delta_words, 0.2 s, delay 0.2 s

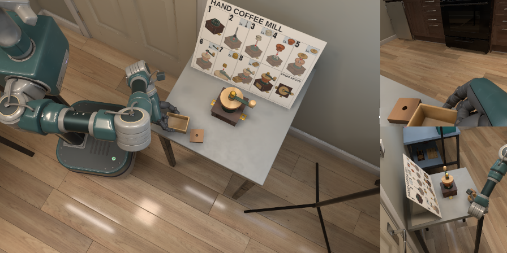R -79 1244 398, 67 72 -16, -22 -2 -98, 33, tips 15 14 124, 14 81 125, 6 44 67, -10 40 59, -21 40 53. Base. Camera 1283, -2 96 29, 100 2 0

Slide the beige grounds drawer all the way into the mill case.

R right 14 up 26 near 5 ccw 7 tipleft 1 close 15t501525495i503474495m500501496r499502497l500501498 B500500500
